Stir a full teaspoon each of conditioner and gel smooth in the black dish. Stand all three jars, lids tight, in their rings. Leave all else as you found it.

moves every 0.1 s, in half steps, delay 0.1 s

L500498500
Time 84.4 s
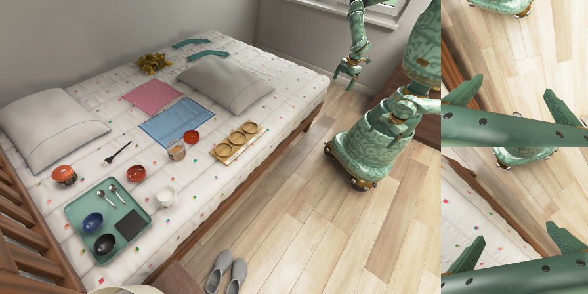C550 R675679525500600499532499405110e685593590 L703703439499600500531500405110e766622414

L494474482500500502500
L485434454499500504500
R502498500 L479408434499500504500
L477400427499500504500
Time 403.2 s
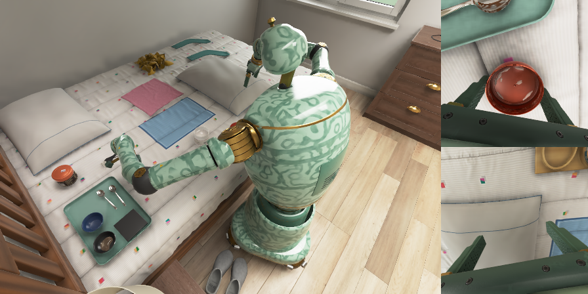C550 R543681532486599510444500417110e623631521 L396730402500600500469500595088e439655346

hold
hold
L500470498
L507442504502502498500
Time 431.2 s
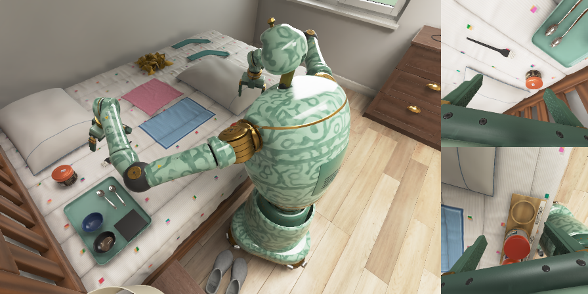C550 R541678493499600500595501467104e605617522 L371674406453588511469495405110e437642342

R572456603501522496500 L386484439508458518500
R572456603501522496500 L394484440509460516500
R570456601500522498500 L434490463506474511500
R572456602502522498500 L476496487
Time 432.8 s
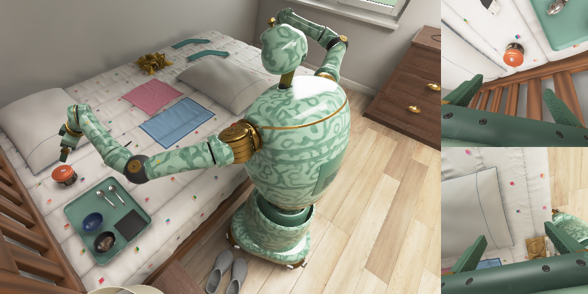C550 R578655546500600500575500434104e639619513 L347671393441581500500500400110e435643349

L502498482 B499502494
L503498478500496500500 B499502492
L504498474500496500500 B499503490
L504500470500496500500 B498504489
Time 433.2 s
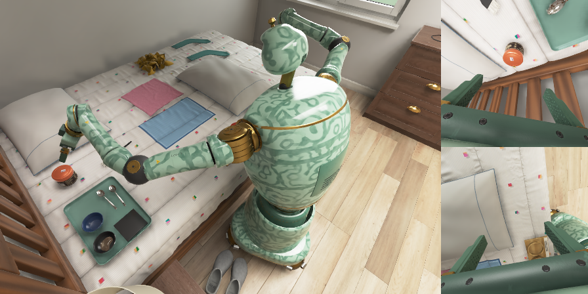C550 R581655545500600500573500432104e642619511 L347671393441581500500500400110e435643348

L502498464500494500500 B498505487
L502498462500494500500 B498505485
L505500460500494500500 B498505484
L506500454500492500500 B498506483
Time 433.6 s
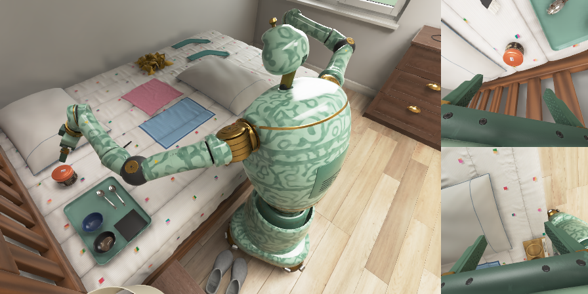C550 R586655543500600500571500430104e645619507 L347671393441581500500500400110e434642347

L505498450500492500500 B498506481
L503498447500492500500 B497507480
L506498446500492500500 B497507479
L504498442500492500500 B497507478
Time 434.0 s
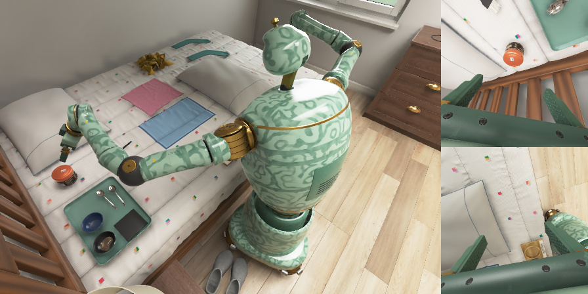C550 R595655540500600500566500425104e652619499 L348671393441581500500500400110e433639344

L505500440500490500500 B497508478
L505498440500490498500 B497508477
L504500435500490498500 B497508476
L505498438500492500500 B497508476
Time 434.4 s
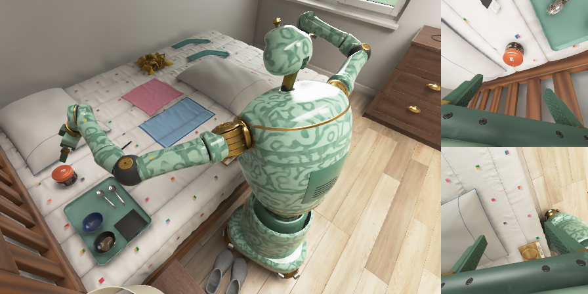C550 R603655536500600500562500421104e657619493 L347671393441581500500500400110e432635343

L506498436500490500500 B497508475
L506498436500490500500 B496508475
L506498436500490500500 B496509475
L506498434500490500500 B497509476
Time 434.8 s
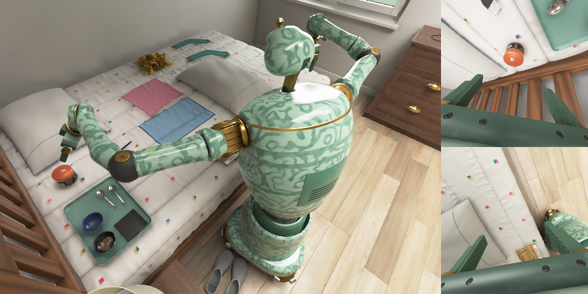C550 R614655530500600500555500416104e665619481 L348671393441581500500500400110e431627341

L506500436500490498500e520474465 B497508476
L505498438500490498500 B497508476
L505496438500490500500 B497508476
L505500440498492500500 B497508477
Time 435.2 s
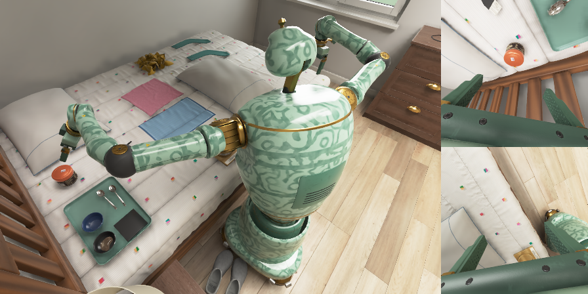C550 R623655524500600500549500413104e670619472 L348671393441581500500501400110e431621342

L506500444500492500500 B497508478
L504498444500492500500 B497507478
L504498446500492500500 B497506479
L505498450500492500500 B497506481
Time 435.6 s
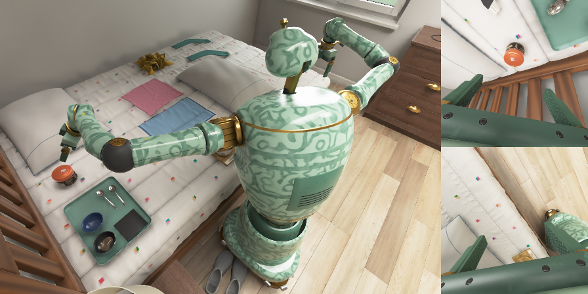C550 R630655518500600500544500410104e674619465 L348671393441581501499500400110e431617342

L504498454500492500500 B498506482
L503500458500494498500 B498506483
L504500462500494498500 B498506485
L504498464500494500500e510498484 B498505486
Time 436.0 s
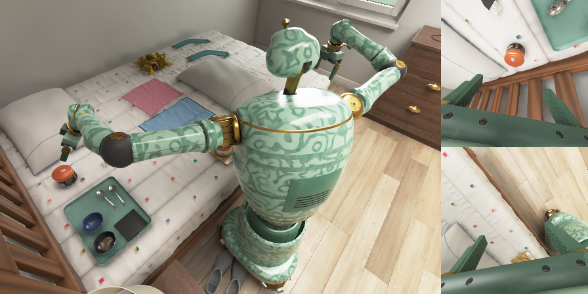C550 R636655513500600500539500408104e677619457 L348671394441581501499500400110e431613344

L501498467500494500500e510498484 B498504488
L502498472500496500500 B498503489
L501498476 B499503491
L502500482500498500500 B499503493
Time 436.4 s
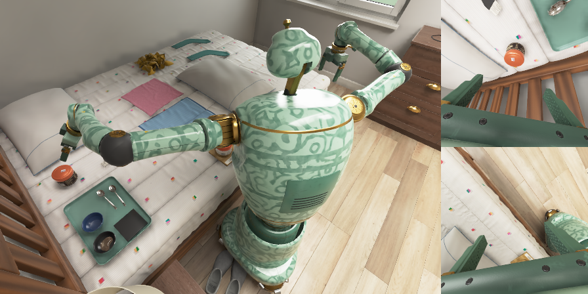C550 R640655509500600500535500406104e679619451 L348671394441581501499501400110e432611344

L501502488 B499502495
L500500490500498500500 B500501496
hold
L500498498
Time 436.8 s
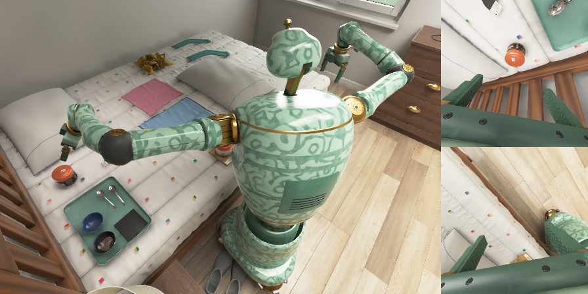C550 R642655508500600500534500406104e680619449 L348671394441581501499501400110e431611345

hold
hold
hold
hold
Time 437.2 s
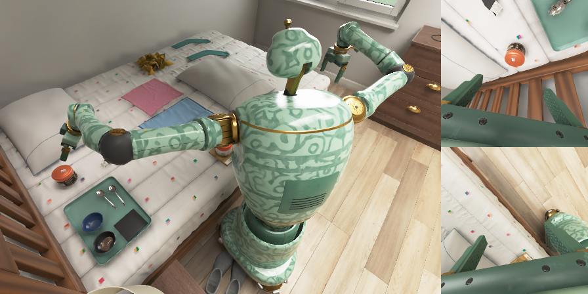C550 R642655508500600500534500406104e680619449 L348671394441581501499501400110e431611344

R500504500 L500504500e501494506
R500518500e500528508 L500516500e502486519
R500536502498500500500e501552513 L500532502498500500500e506488530
R500550502e503564513 L500544502e507496536
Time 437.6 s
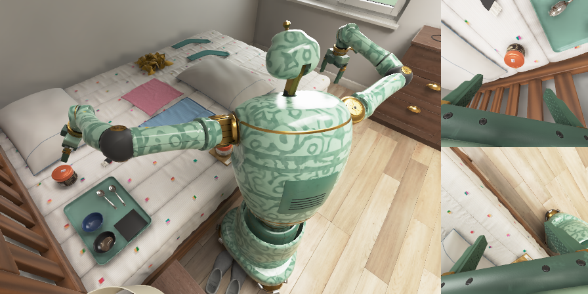C550 R641658508500600500534500406104e680621450 L348674394441581501499500400110e432609346

R500556502e506568511 L500554502e506504538
R500552500e504564509 L500550498e507510534
R500546500e504558509 L500546498e508514530
R500542498e504554509 L500542498e506516528
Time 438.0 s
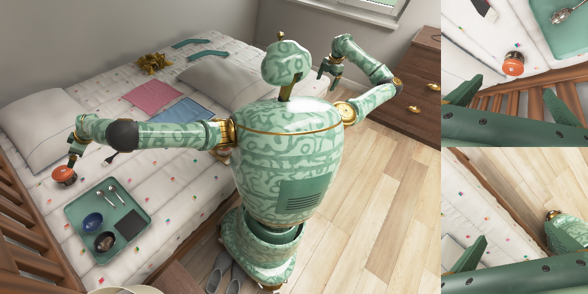C550 R641670509500600499534499406104e681635452 L348685394441581500499500400110e433610354

R500538498e505552507 L500538498e506516528
R500538498e503550507 L500536498e506518528
R500538498e503550507 L500538498e506518530
R501534496e503550507 L500536498e508516530
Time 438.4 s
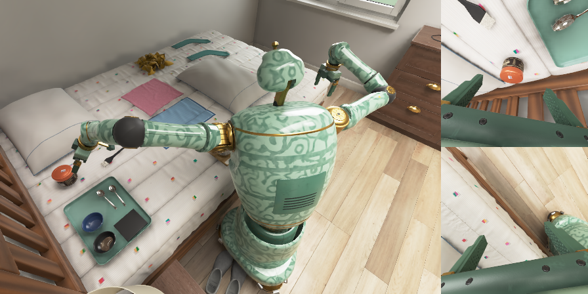C550 R641678508500600499534499406104e682646454 L348694394441581500499500400110e434614360

R501522496e502546509 L501524496502500500500e511516525
R501506496502500500500e501528504 Le511504517
hold
L501498496
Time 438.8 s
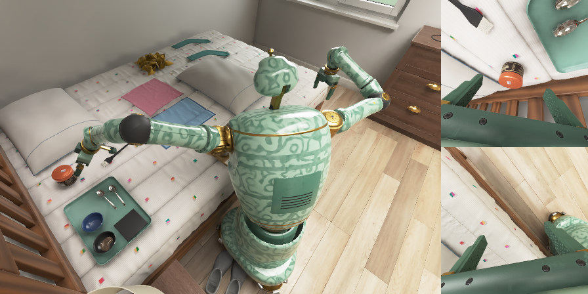C550 R642682508500600501534500406104e682655455 L348698394441581501499500400110e436617366

hold
hold
R500500500
hold
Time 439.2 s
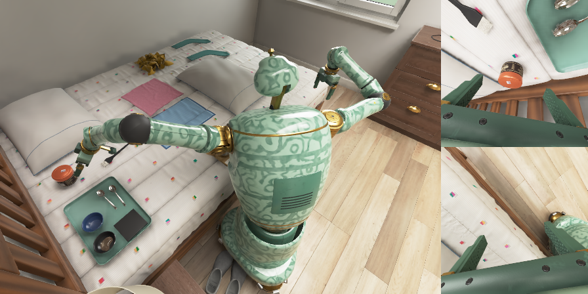C550 R642682508500600500534500406104e682655455 L348698394441581501499501400110e436616366

hold
hold
hold
hold
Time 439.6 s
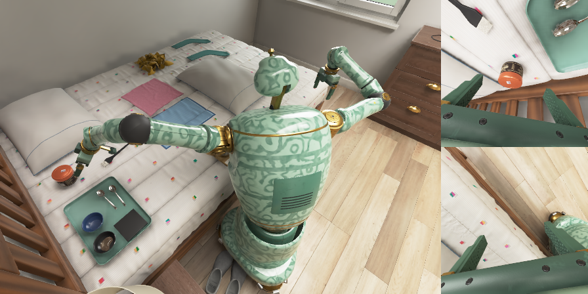C550 R642682508500600500534500406104e682655455 L348698394441581501499500400110e436616366

Le500514482
Le498532461
Le498542453
Le498546454
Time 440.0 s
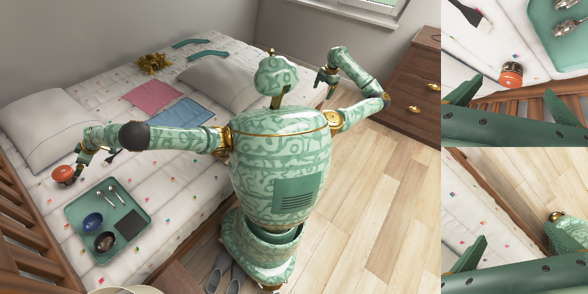C550 R641682508500600500534500406104e682655455 L348698394441581501499501400110e436619362

Le497552456
L500500500e496554460
Le497554467
Le496556471
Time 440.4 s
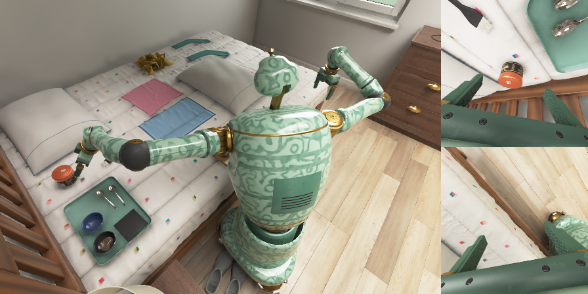C550 R642682508500600500534500406104e682655455 L348698394441581501499501400110e435630352

L500502500e497560475
Le496560479
Le498560481
Le497560487
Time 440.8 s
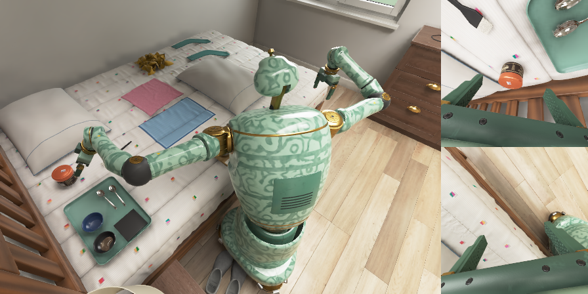C550 R642682508500600500534500406104e682655455 L348698394441581501499501400110e435645346

Le495558493
Le497560495
Le496562499
L502500500e498562502
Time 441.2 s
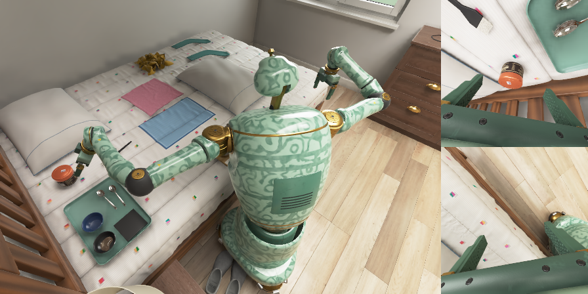C550 R642682508500600500534500406104e682655455 L348698394441581501499501400110e434655345

Le496562507
Le496556511
hold
hold
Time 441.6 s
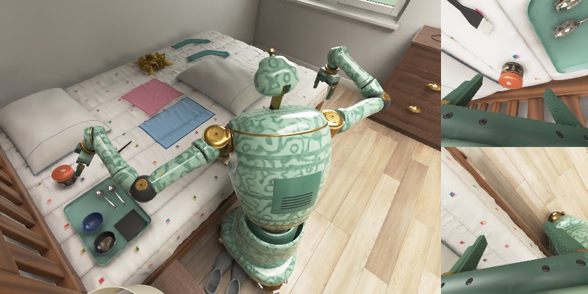C550 R641682508500600500534500406104e682655455 L348698394441581501499501400110e433668346

hold
hold
hold
hold
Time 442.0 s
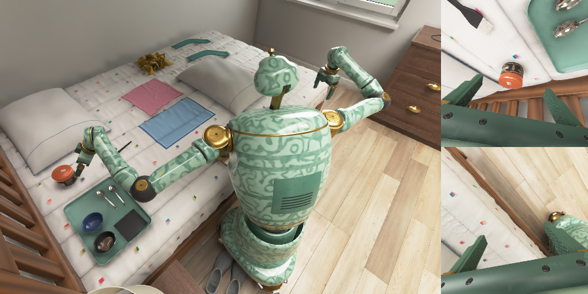C550 R642682508500600500534500406104e682655455 L348698394441581501499500400110e433669346

hold
hold
hold
hold
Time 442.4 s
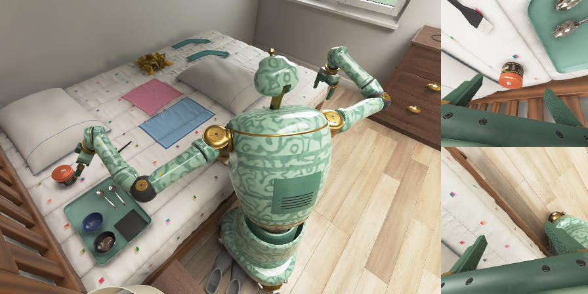C550 R641682508500600500534500406104e682655455 L348698394441581501499500400110e433669346

L465514499500500498500e480506526
L429530499501500496500e465500548
L412538499499500496500e458496563
L416534498499498496500
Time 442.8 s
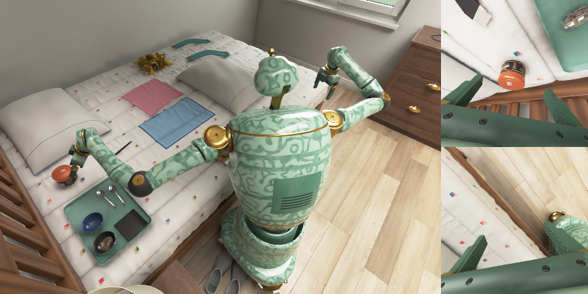C550 R641682508500600500534500406104e682655455 L336703394443582501500500400110e427669355

L420534499
L422538500500500498500
L433542498
L447542499
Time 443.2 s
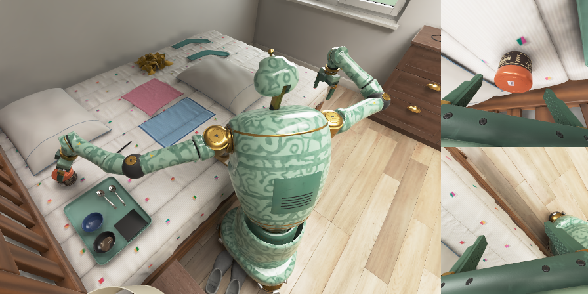C550 R641682508500600500534500406104e682655455 L320712394446584501500501400110e419665373

L464530496
L479520493498498502500
L485514495e495502569
L485504501499500504500e496510554
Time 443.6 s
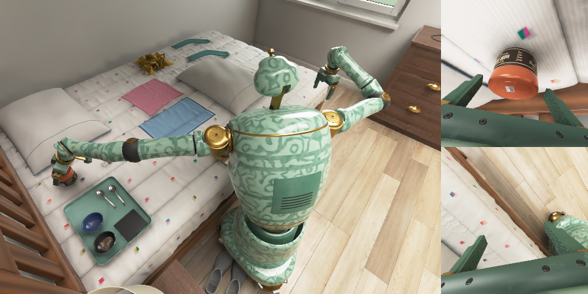C550 R642682508500600500534500406104e682655455 L316718394446584500501500400110e417663384

Le499508524
hold
hold
hold
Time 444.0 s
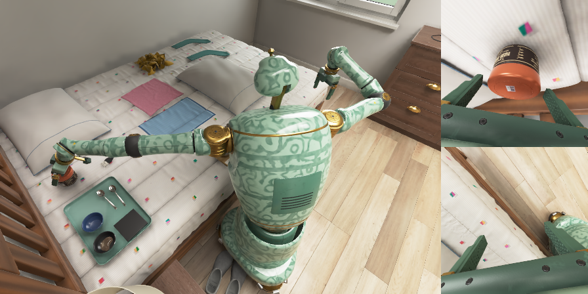C550 R641682508500600500534500406104e682655455 L314718394445583499500500400110e416664391

hold
hold
L500500498500500500460
L500500500500500500460
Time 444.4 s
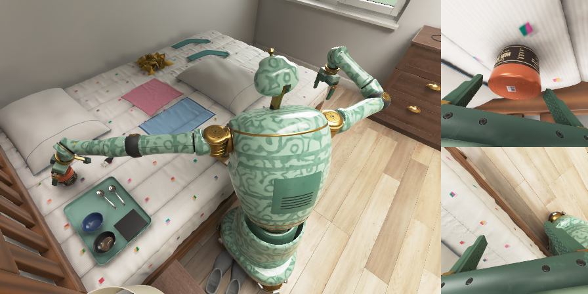C550 R641682508500600500534500406104e682655455 L314718394445583499500500400110e416664391

L500498500502500500460
L500498500502500500476
L500498498500500500500
hold
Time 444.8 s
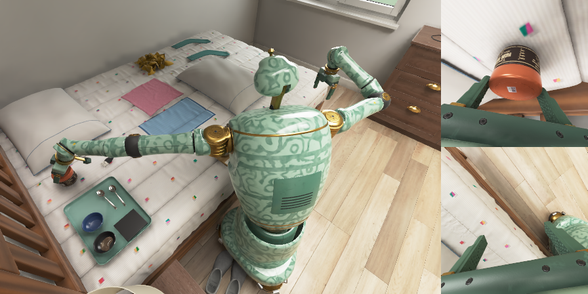C550 R641682508500600500534500406104e682655455 L314719394445583500500500400084e416664391

hold
hold
L509492496500500498500e502490470
L513484499e504486446
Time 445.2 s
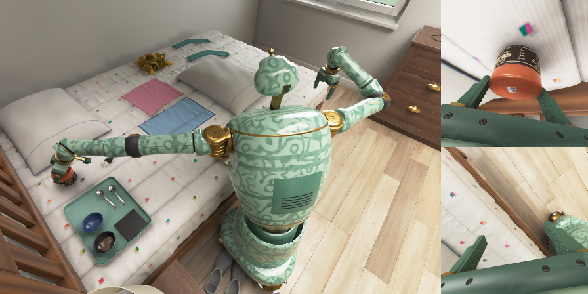C550 R641682508500600500534500406104e682655455 L315718394446584499500500400084e416663389

L512478503e506494446
L511478504e507504457
Re498502500 L512478503e508512463
L512478501
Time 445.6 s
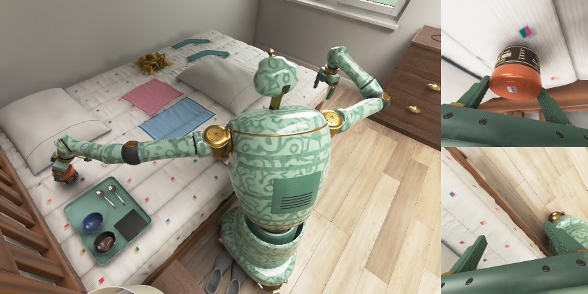C550 R641682508500600500534500406104e682656455 L317714394446584500500500400084e417663381

L512480501
L515478507500502500500
L534472540500512500500
L555466575500522500500
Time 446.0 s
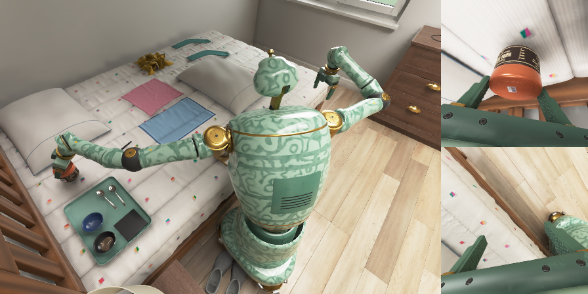C550 R641682508500600500534500406104e682656455 L320710396445584500499500400084e419664375

Re498500500 L569466597500526500500e513516466
L574470610502530498500e508512483
L575472616502532498500e500504498
L577474617500532498500
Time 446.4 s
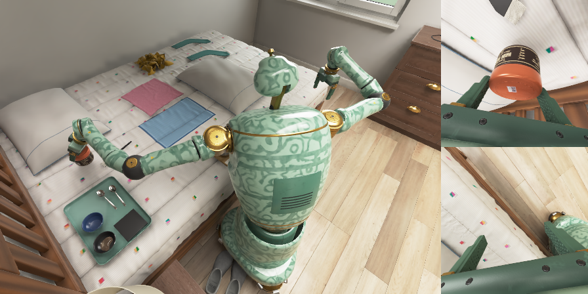C550 R641682508500600500534500406104e682655455 L336702420446583513477500403084e421667367

L579476615500532498500
L581476616500532498500
L585476610500532498500
L590480605500532498500
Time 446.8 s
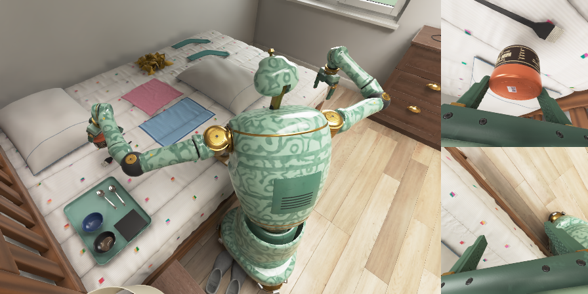C550 R641682508500600500534500406104e682655455 L351697441450583523458500409084e420665370

L596484603500532498500
L600484597500534498500
L604488594500534498500
L610490589500534498500
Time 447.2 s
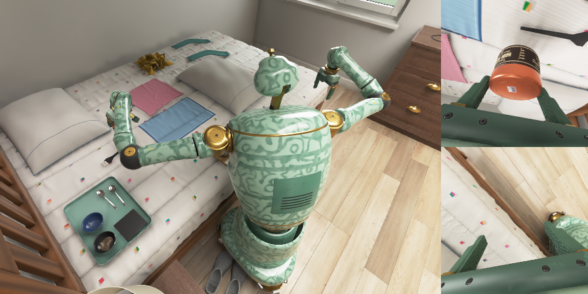C550 R641682508500600500534500406104e682655455 L373694464457583535436500423084e418661377

L614492586500534498500
L618494581500536498500
L618494577500534498500
L621496575500534498500
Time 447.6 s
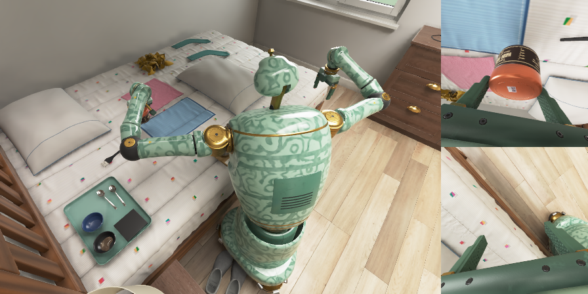C550 R641682508500600500534500406104e682655455 L398692482468583544419500441084e416659386

Re502500500 L624496572500534500500e496478554
L625496564500534500500e498476557
L625494556502534498500e502474558
L628498550500536498500
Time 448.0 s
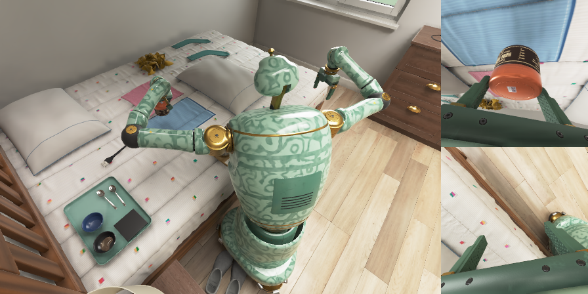C550 R642682508500600500534500406104e682656455 L420692494477583550408499460084e416655395

L632496543500538498500
L635498537500538500500
L638500534500538500500e516476569
L639500528500536498500e521476572
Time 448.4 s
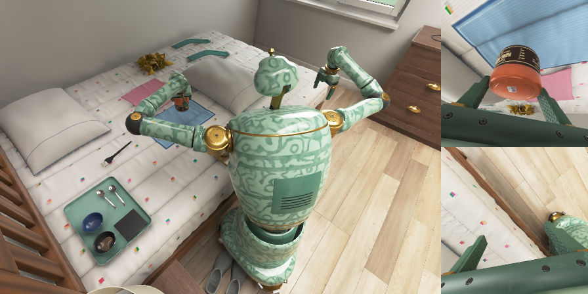C550 R641682508500600500534500406104e682656455 L448692504492583555401499486084e418651408

L638498524500536498500e525478573
L639502522500536498500e532482579
L640504516500538498500e536486577
L638506505500538500500e539488574
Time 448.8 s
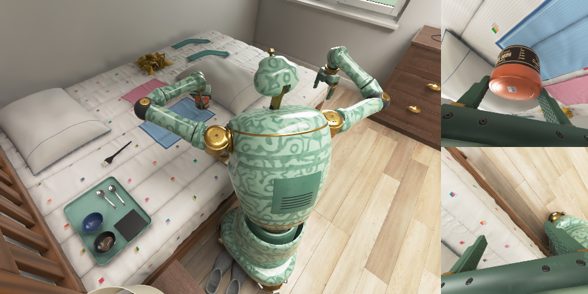C550 R642682508500600500534500406104e682656455 L482693509509584554401500516084e425645429

L636508495500540500500e539494568
L636512486500542498500e543502567
L637516474500544498500e546504563
L634520466500546498500e552506562
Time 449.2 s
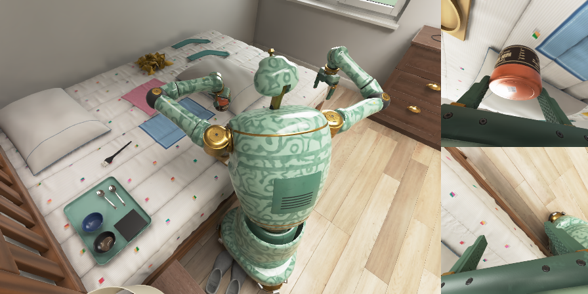C550 R641682508500600500534500406104e682656455 L510696506524584549410500544084e435645443

L636522460500546498500
L633522455500544498500
L621522452500538498500
L605520451500530500500
